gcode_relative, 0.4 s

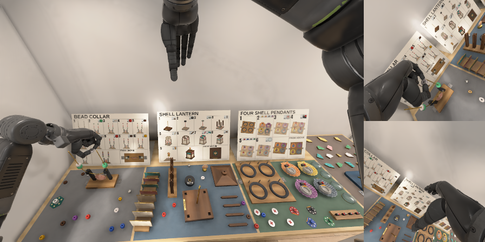R 438 -1 578, 0 0 -100, 100 0 0, 96, tips 15 -12 123, 21 106 124, 4 106 125, -13 107 122, -28 104 102. L 456 338 254, -1 0 -100, -91 42 0, 5, tips 18 -32 106, 18 -61 108, 7 -44 65, -10 -41 58, -21 -41 52. Base. Head -3 36. Camera 84 -3 676, 80 -4 -60, -5 -100 0

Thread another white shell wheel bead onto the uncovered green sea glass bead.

T2 G91 G1 X10.6 Y-4.7 Z-1.2 A-0.4 B0.0 C-0.3 S0.0
